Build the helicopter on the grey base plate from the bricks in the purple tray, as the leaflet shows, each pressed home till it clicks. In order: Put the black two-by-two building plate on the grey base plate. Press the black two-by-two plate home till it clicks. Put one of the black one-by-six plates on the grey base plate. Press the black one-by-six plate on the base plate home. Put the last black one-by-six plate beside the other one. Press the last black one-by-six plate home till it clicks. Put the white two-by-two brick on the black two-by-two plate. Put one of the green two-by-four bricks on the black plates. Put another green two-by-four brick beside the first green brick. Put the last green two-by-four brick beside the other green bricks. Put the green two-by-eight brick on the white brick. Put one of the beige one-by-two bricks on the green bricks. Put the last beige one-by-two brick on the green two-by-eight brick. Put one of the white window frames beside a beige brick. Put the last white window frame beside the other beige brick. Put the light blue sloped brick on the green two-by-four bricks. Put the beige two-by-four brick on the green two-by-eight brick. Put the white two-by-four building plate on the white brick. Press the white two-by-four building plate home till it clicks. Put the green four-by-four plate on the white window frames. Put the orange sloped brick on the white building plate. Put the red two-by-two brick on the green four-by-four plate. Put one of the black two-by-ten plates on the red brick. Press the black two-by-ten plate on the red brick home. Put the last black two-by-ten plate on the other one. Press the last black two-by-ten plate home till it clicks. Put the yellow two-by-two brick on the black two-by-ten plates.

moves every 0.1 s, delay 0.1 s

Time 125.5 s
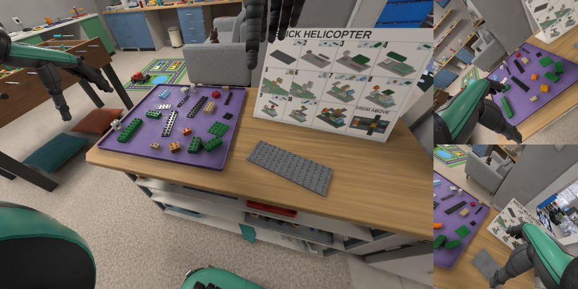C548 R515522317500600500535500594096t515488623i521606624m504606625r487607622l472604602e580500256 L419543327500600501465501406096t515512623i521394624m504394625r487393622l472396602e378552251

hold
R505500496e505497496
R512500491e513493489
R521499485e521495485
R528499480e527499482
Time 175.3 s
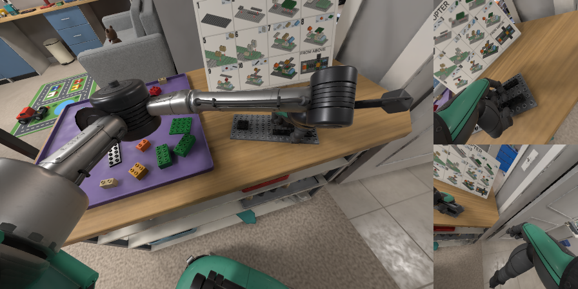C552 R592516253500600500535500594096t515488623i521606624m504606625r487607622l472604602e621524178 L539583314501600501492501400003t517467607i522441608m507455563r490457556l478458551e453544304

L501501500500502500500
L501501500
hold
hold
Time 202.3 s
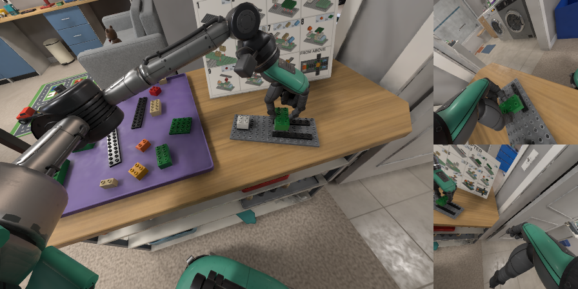C552 R592516253500600500535500594096t515488623i521606624m504606625r487607622l472604602e621524178 L533572320501600499402501522014t515473624i515434625m507455563r490458556l478458551e432542303

hold
hold
hold
L498502498
L496504497501501500500
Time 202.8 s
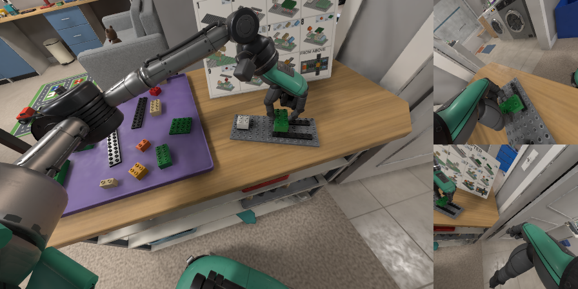C552 R592516253500600500535500594096t515488623i521606624m504606625r487607622l472604602e621524178 L533573320501600500402501522014t515473624i515434625m507455563r490458556l478458551e432542303

L498505498
L500505500500501501500
L501504501
L501504501
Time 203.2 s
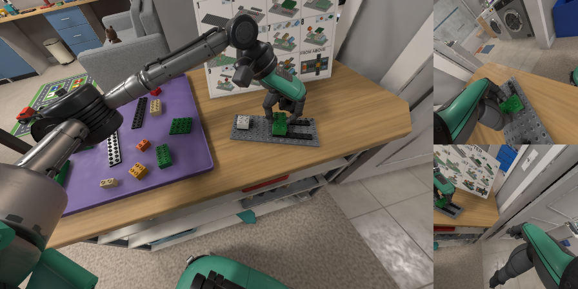C552 R592516253500600500535500594096t515488623i521606624m504606625r487607622l472604602e622524178 L532575320500600500403500523014t515473624i515434625m507455563r490458556l478458551e431543302

L501503500
L500504500
L500506500
L500508500500500500500
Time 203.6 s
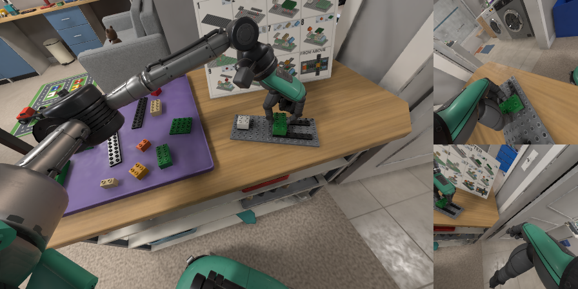C552 R592516253500600500535500594096t515488623i521606624m504606625r487607622l472604602e622524179 L533576320501600500403500523014t515473624i515434625m507455563r490458556l478458551e432544303

L500509500
L500508500
L500509500
L500510500
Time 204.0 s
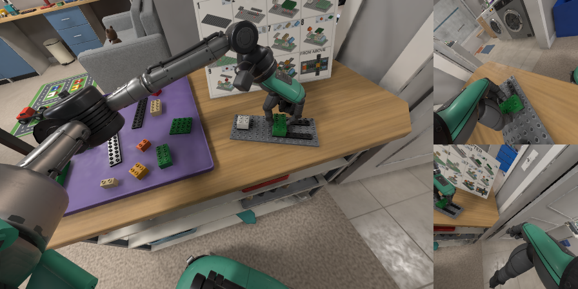C552 R592516253500600500535500594096t515488623i521606624m504606625r487607622l472604602e622524179 L533577320501600501403501523014t515473624i515434625m507455563r490458556l478458551e432544303

L500510500
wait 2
L500508500t501480494i503519494
L500506500t500499500i500500501
L500504500t500501500i500499500
L500502500
